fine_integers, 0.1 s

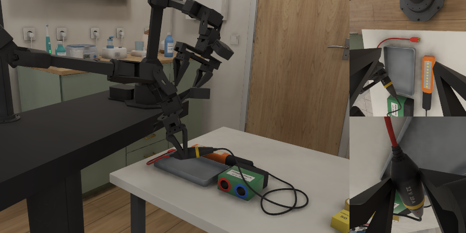R 454 20 60, 43 6 -90, -48 86 -18, 27. L 375 173 192, -21 -33 -92, 42 82 -39, 60. Camera 783 -650 371, -45 84 -28, 88 48 3
45399,2020,6035,-7302,25906,-914,2702,37451,17316,19197,-6977,-28784,5674,6000

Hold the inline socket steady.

45016,3056,6013,-9000,25101,-1103,1654,38397,17638,18042,-8180,-28187,6535,6001
